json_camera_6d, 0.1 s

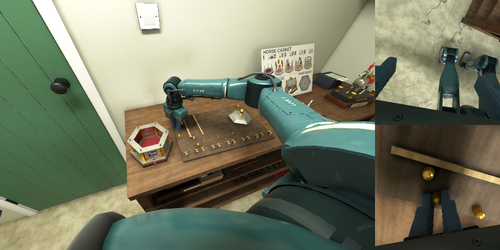R -53 6 663, 1 73 69, 72 47 -51, 12. L -364 163 193, -1 72 69, 87 -33 36, 110. Base. Head -29 43. Camera 484, 0 -73 -69
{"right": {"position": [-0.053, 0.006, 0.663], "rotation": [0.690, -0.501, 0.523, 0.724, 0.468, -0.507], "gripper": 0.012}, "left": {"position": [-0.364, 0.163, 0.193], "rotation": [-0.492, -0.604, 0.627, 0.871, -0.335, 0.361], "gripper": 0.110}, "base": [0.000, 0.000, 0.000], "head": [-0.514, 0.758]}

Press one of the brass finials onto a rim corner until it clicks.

{"right": {"position": [-0.054, -0.002, 0.656], "rotation": [0.690, -0.501, 0.522, 0.724, 0.470, -0.506], "gripper": 0.000}, "left": {"position": [-0.364, 0.163, 0.193], "rotation": [-0.492, -0.604, 0.627, 0.871, -0.335, 0.360], "gripper": 0.110}, "base": [0.000, 0.000, 0.000], "head": [-0.513, 0.758]}
